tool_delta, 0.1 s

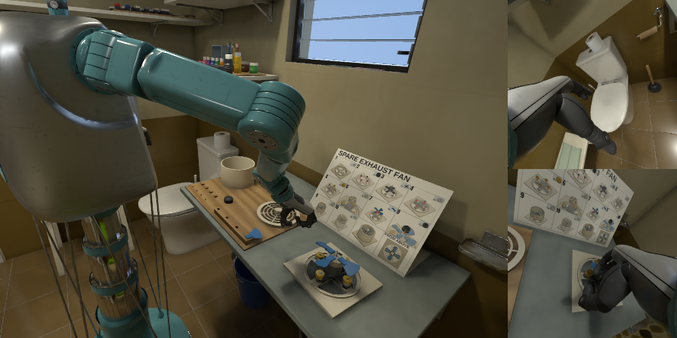R 152 499 651, -3 100 8, 100 3 -3, 15, tips 18 26 106, 17 68 108, 7 43 74. L -540 470 1222, 0 100 0, -28 0 -96, 96, tips 15 12 123, 21 -106 124, 4 -106 125. Base. Camera 627, 2 42 91, 100 -4 0

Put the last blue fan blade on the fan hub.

R523443513497497541500t500500500m500500500 L500500500 B500500500
